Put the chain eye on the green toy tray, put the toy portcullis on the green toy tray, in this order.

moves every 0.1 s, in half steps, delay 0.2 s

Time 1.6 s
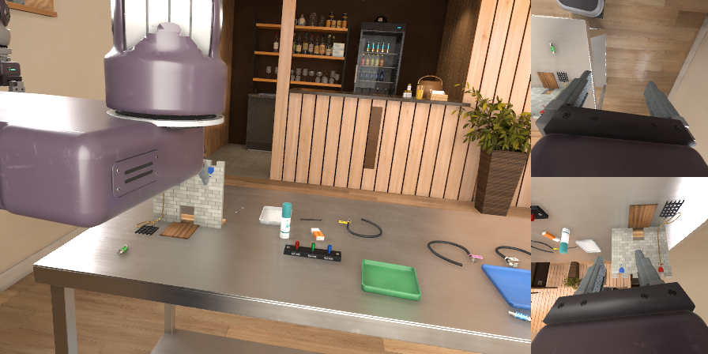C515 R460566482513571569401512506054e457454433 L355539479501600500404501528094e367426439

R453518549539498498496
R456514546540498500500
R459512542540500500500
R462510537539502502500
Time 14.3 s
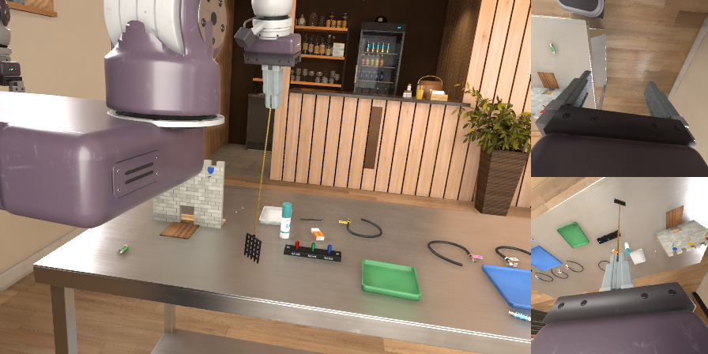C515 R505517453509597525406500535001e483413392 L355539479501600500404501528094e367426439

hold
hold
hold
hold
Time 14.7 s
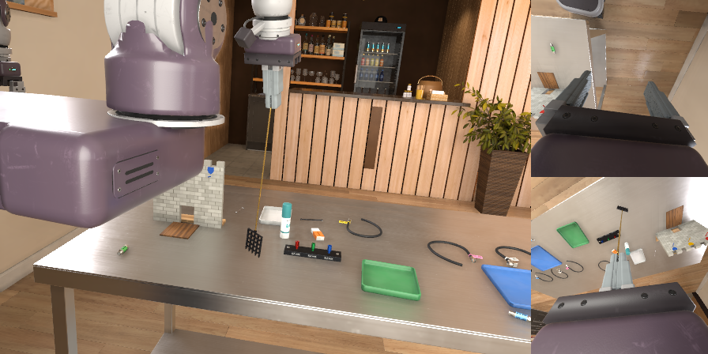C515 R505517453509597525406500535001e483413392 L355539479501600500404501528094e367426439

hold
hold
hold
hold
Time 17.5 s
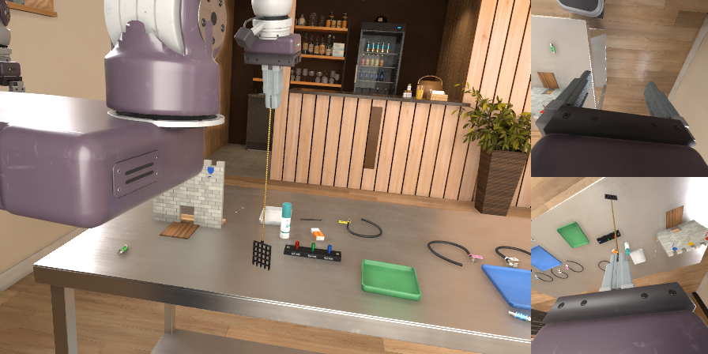C515 R505517453509597525406500535001e483413392 L355539479501600500404501528094e367426439

hold
hold
hold
hold
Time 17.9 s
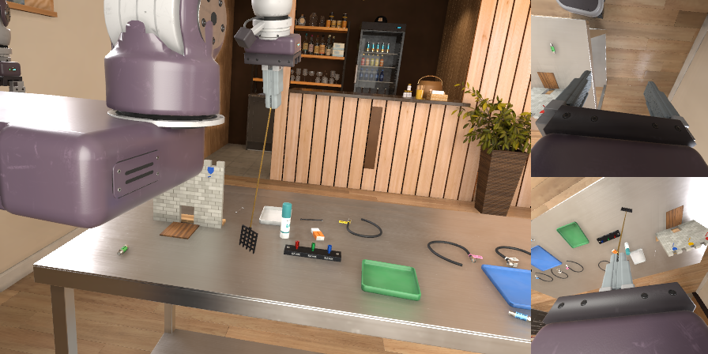C515 R505517453509597525406500535001e483413392 L355539479501600500404501528094e367426439

hold
hold
hold
hold
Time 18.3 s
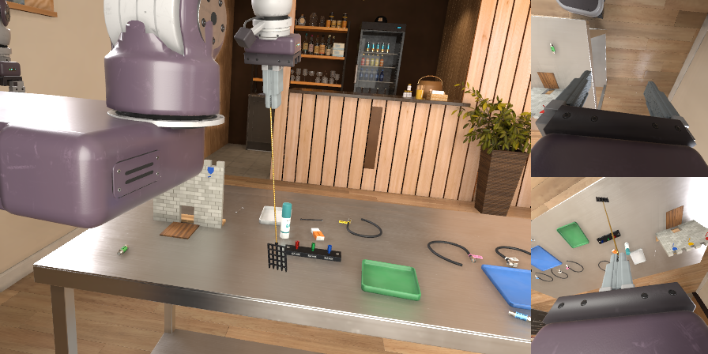C515 R505517453509597525406500535001e483413392 L355539479501600500404501528094e367426439

hold
hold
hold
hold
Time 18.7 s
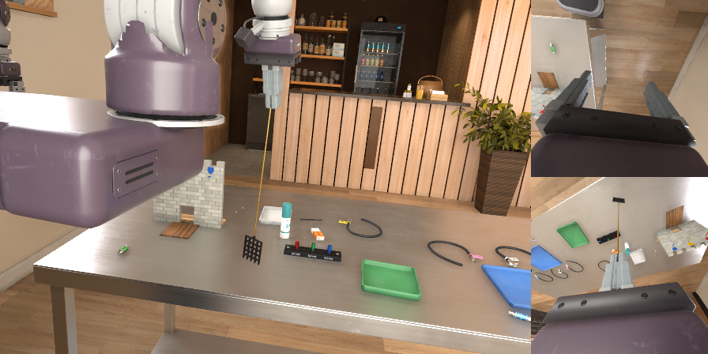C515 R505517453509597525406500535001e483413392 L355539479501600500404501528094e367426439

hold
hold
hold
hold
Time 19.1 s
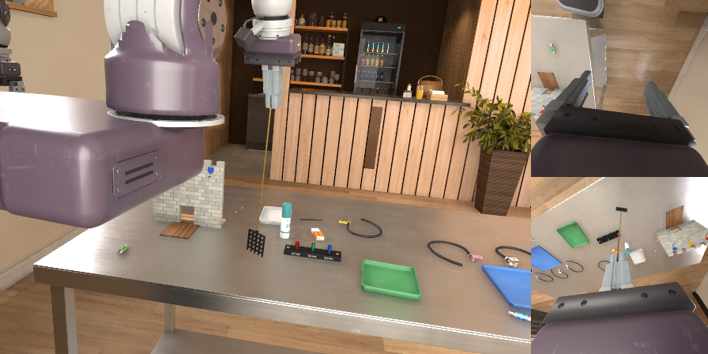C515 R505517453509597525406500535001e483413392 L355539479501600500404501528094e367426439

hold
hold
hold
hold
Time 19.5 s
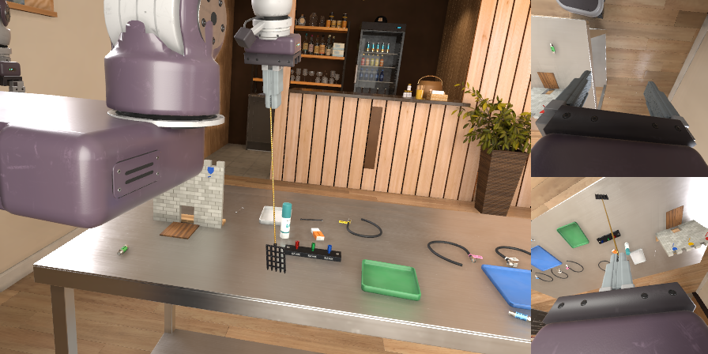C515 R505517453509597525406500535001e483413392 L355539479501600500404501528094e367426439

hold
hold
hold
hold
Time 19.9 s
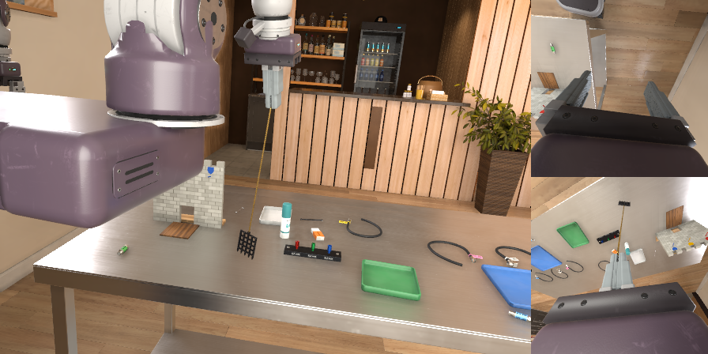C515 R505517453509597525406500535001e483413392 L355539479501600500404501528094e367426439

hold
hold
hold
hold
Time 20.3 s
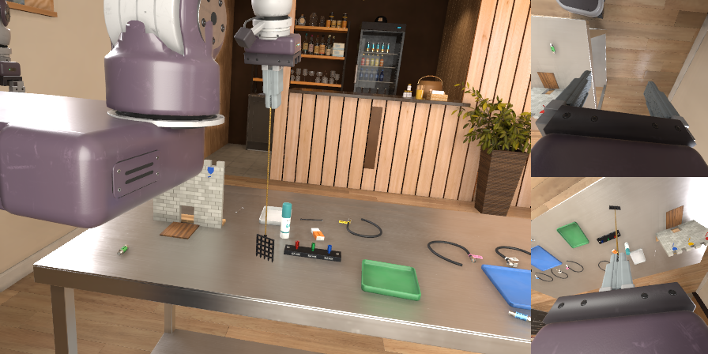C515 R505517453509597525406500535001e483413392 L355539479501600500404501528094e367426439

hold
hold
hold
hold
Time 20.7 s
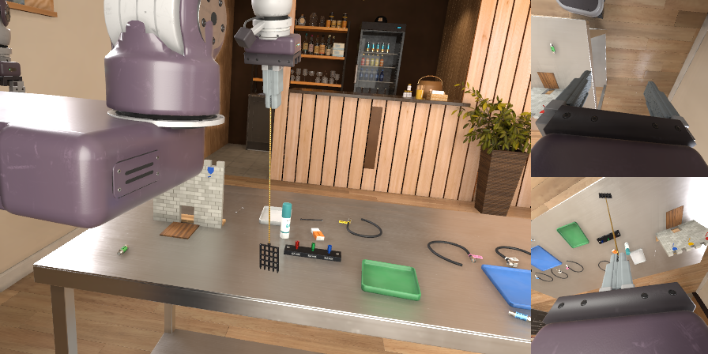C515 R505517453509597525406500535001e483413392 L355539479501600500404501528094e367426439

hold
hold
hold
hold
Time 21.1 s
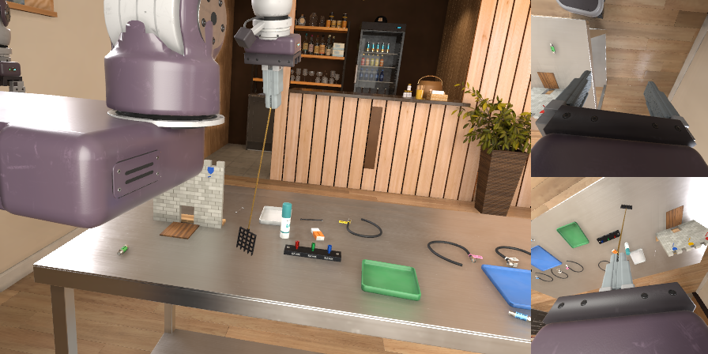C515 R505517453509597525406500535001e483413392 L355539479501600500404501528094e367426439

hold
hold
hold
hold
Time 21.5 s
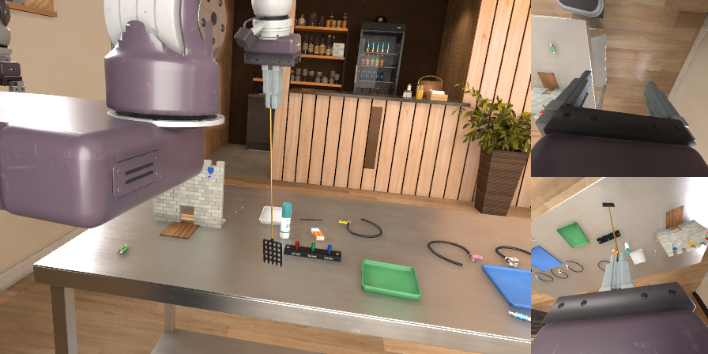C515 R505517453509597525406500535001e483413392 L355539479501600500404501528094e367426439

hold
hold
hold
hold
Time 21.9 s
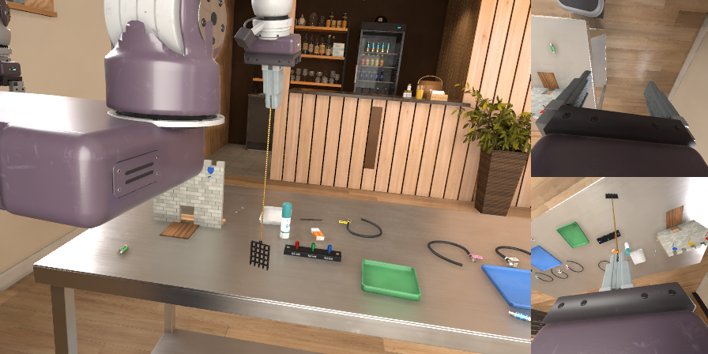C515 R505517453509597525406500535001e483413392 L355539479501600500404501528094e367426439

hold
hold
hold
hold
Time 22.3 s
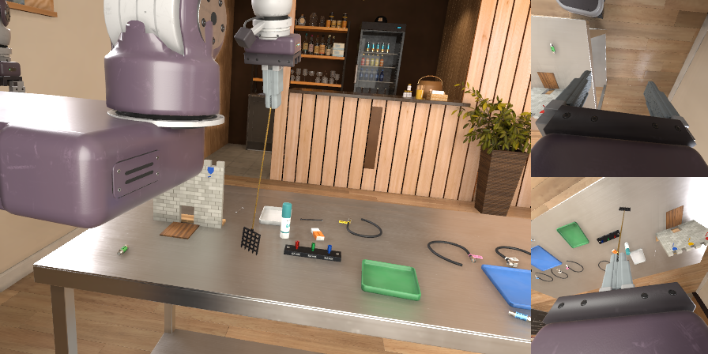C515 R505517453509597525406500535001e483413392 L355539479501600500404501528094e367426439

hold
hold
hold
hold
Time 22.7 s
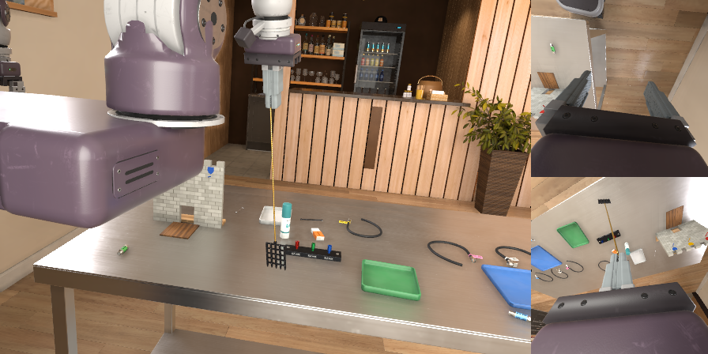C515 R505517453509597525406500535001e483413392 L355539479501600500404501528094e367426439

hold
hold
hold
hold
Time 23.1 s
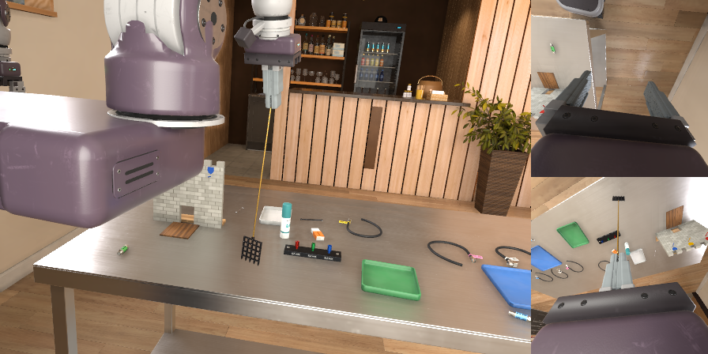C515 R505517453509597525406500535001e483413392 L355539479501600500404501528094e367426439

hold
hold
hold
hold
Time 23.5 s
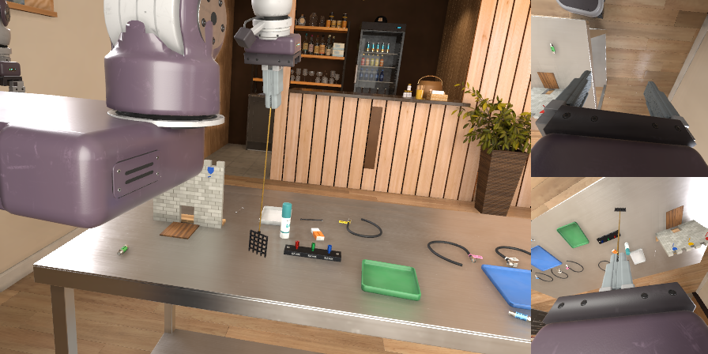C515 R505517453509597525406500535001e483413392 L355539479501600500404501528094e367426439

hold
hold
hold
hold
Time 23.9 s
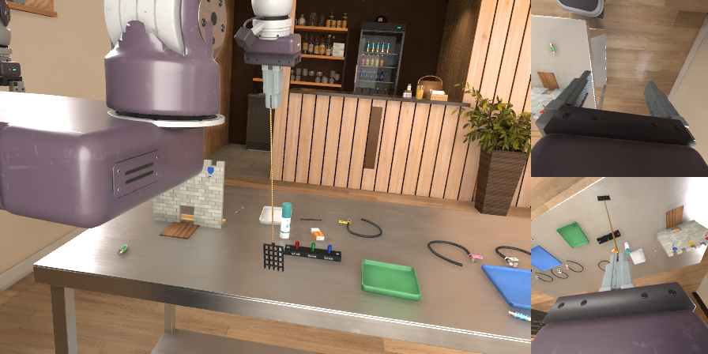C515 R505517453509597525406500535001e483413392 L355539479501600500404501528094e367426439

hold
hold
hold
hold
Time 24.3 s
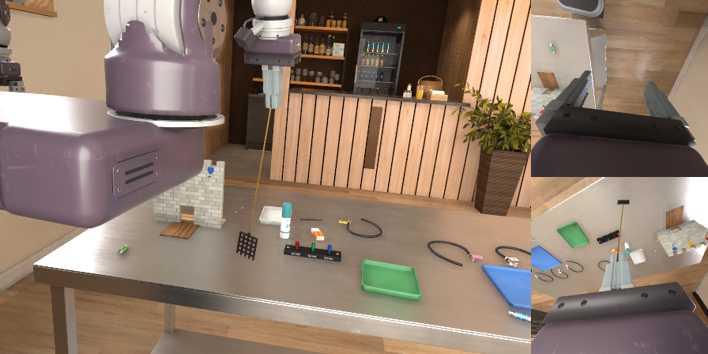C515 R505517453509597525406500535001e483413392 L355539479501600500404501528094e367426439

hold
hold
hold
hold
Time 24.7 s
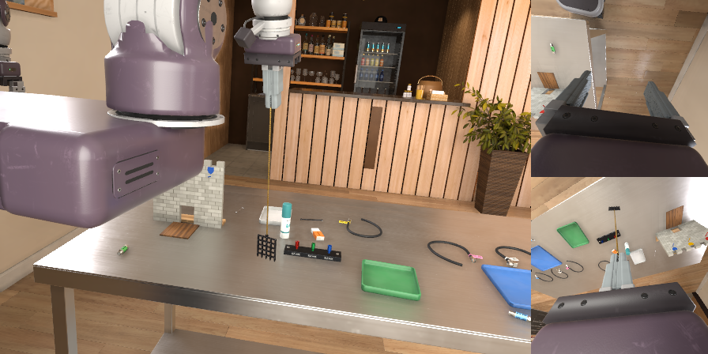C515 R505517453509597525406500535001e483413392 L355539479501600500404501528094e367426439

hold
hold
hold
hold
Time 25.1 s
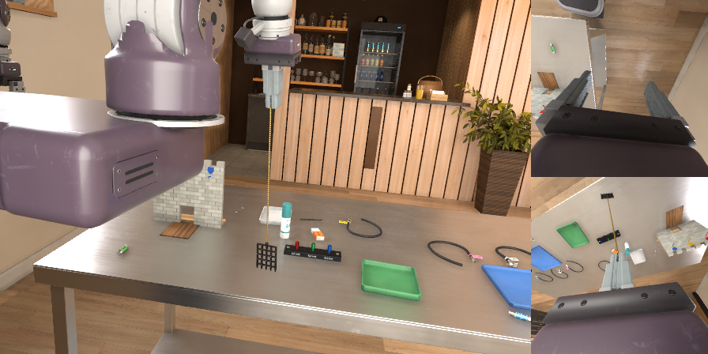C515 R505517453509597525406500535001e483413392 L355539479501600500404501528094e367426439

hold
hold
hold
hold
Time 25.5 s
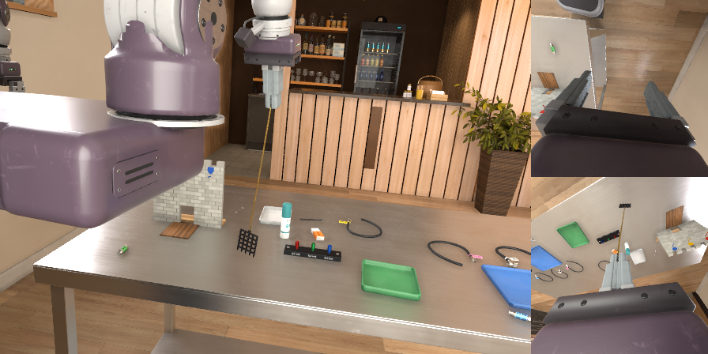C515 R505517453509597525406500535001e483413392 L355539479501600500404501528094e367426439

hold
hold
hold
hold
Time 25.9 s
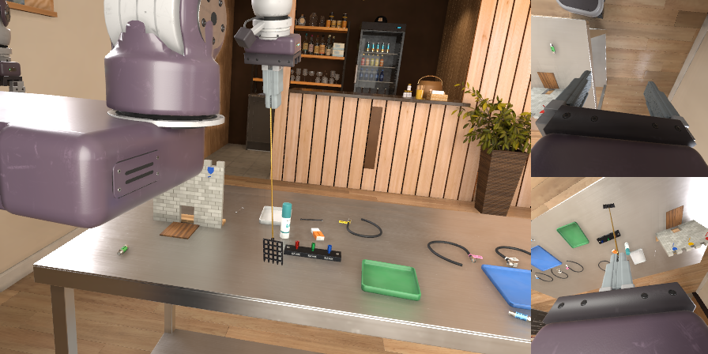C515 R505517453509597525406500535001e483413392 L355539479501600500404501528094e367426439

hold
hold
hold
hold
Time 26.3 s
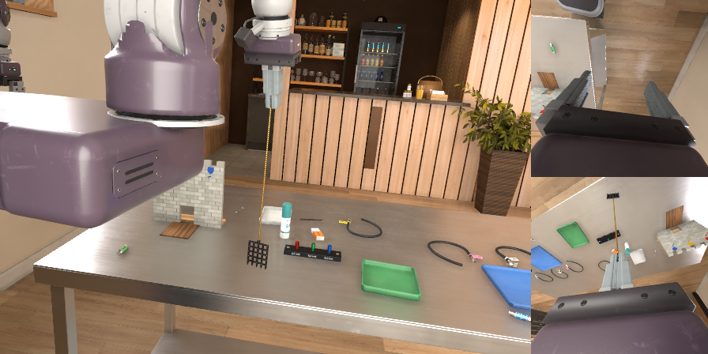C515 R505517453509597525406500535001e483413392 L355539479501600500404501528094e367426439

hold
hold
hold
hold
